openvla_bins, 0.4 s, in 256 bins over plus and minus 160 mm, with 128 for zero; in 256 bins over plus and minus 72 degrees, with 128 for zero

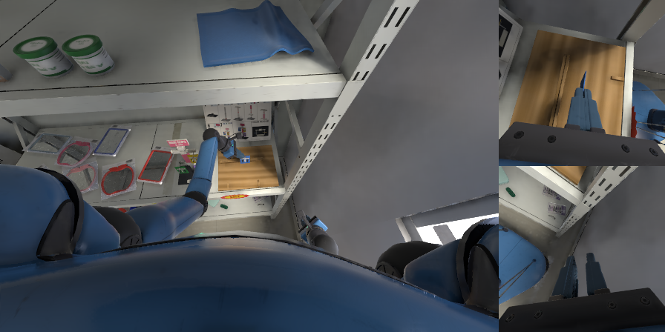R 251 242 735, 9 -4 100, 69 -72 -9, 18. L -44 -55 915, 57 35 74, 8 87 -48, 1. Base. Camera 1709, 0 -48 -88

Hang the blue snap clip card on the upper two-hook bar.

128 128 128 128 128 128 48 111 141 88 128 128 129 0 128 128 128
